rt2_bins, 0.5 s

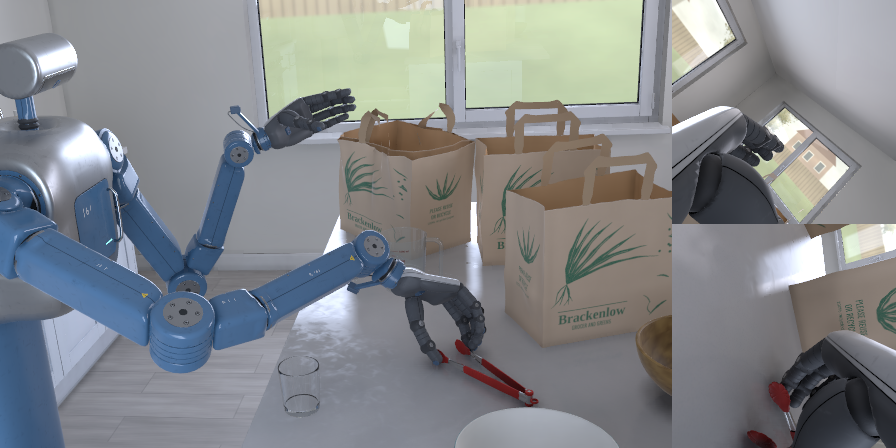R 971 -86 25, 38 -45 -81, 76 64 1, 65, tips 21 20 177, 29 107 178, 5 106 178, -17 104 173, -39 106 155. L 666 424 443, 91 -39 13, -34 -89 -31, 136, tips 21 15 175, 30 -148 177, 6 -149 178, -18 -150 173, -40 -147 146. Camera 989 -1643 844, -15 93 -32, 99 14 -6

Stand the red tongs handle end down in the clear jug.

0 128 128 128 128 128 128 213 130 155 123 128 116 125 128 120 126 128 127 128 128 127 128 128 128 128 128 128 128 0 128 128 128 128 128 128 128 128 128 128 128 128 128 128 128
